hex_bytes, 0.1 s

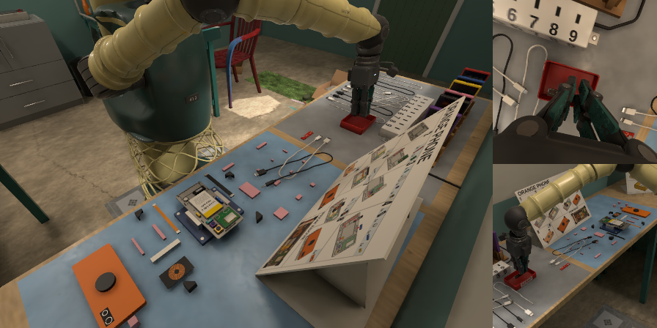R 374 417 726, 12 98 -13, -71 -1 -71, 8. Base. Camera 480, -1 67 74, 100 1 0

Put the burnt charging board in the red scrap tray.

7F5803827800800800FFF800800800
